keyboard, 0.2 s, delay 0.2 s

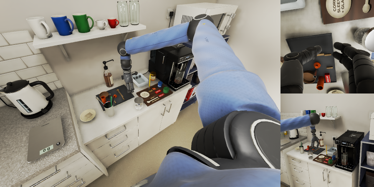R -98 637 720, 1 100 4, 37 4 -93, 32, tips 0 -28 176, 15 27 178, -15 27 178. Base. Head -34 44. Camera 744, 0 69 72, 100 0 0

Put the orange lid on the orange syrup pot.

> a49 f8 s3 k1 e1
